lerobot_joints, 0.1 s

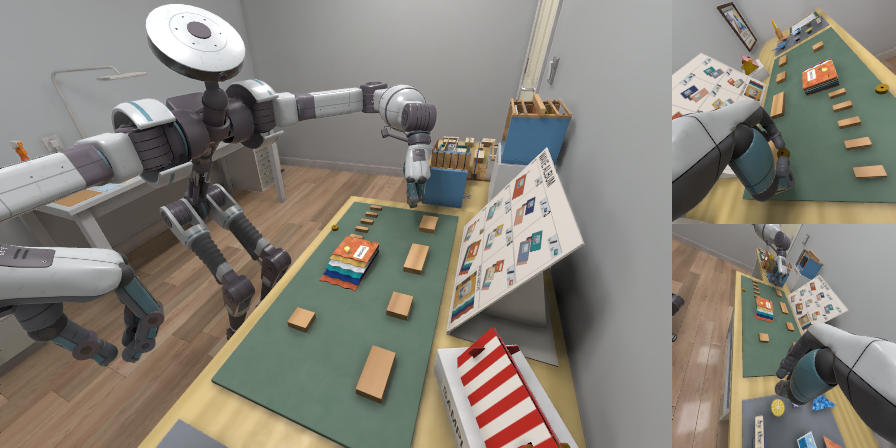R joints 130 74 -74 82 120 -91 -57, 697 -531 224, -1 0 -100, 34 94 -1, 4, tips 22 46 153, 29 71 155, 6 70 154. L joints 125 62 -88 109 97 -55 -12, 729 213 64, 0 0 -100, -55 84 0, 6, tips 24 -39 133, 27 -74 135, 9 -55 79. Torso joints 274. Camera 1048 -542 506, -54 65 -53, 80 60 -7
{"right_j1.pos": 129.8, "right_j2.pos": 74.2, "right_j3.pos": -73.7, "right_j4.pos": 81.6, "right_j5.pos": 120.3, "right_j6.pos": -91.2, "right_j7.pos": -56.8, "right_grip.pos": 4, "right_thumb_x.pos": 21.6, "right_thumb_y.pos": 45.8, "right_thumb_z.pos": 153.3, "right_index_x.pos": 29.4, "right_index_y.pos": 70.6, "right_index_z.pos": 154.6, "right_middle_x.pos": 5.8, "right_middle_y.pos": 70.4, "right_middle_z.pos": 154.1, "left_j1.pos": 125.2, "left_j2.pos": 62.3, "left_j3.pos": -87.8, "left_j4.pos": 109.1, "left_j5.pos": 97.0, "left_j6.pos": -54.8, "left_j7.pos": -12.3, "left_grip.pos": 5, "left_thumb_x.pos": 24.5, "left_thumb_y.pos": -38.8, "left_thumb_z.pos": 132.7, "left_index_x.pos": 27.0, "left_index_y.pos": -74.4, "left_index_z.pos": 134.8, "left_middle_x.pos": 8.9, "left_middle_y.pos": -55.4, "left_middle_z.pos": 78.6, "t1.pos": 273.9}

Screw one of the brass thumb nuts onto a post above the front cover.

{"right_j1.pos": 129.7, "right_j2.pos": 74.2, "right_j3.pos": -73.8, "right_j4.pos": 81.5, "right_j5.pos": 120.3, "right_j6.pos": -91.1, "right_j7.pos": -56.9, "right_grip.pos": 3, "right_thumb_x.pos": 21.4, "right_thumb_y.pos": 45.5, "right_thumb_z.pos": 153.5, "right_index_x.pos": 29.4, "right_index_y.pos": 70.1, "right_index_z.pos": 154.7, "right_middle_x.pos": 5.8, "right_middle_y.pos": 69.8, "right_middle_z.pos": 154.0, "left_j1.pos": 127.8, "left_j2.pos": 61.8, "left_j3.pos": -90.6, "left_j4.pos": 114.8, "left_j5.pos": 82.4, "left_j6.pos": -54.2, "left_j7.pos": 13.8, "left_grip.pos": 0, "left_thumb_x.pos": 24.8, "left_thumb_y.pos": -44.6, "left_thumb_z.pos": 130.5, "left_index_x.pos": 27.8, "left_index_y.pos": -69.4, "left_index_z.pos": 132.7, "left_middle_x.pos": 8.9, "left_middle_y.pos": -54.9, "left_middle_z.pos": 78.8, "t1.pos": 274.9}
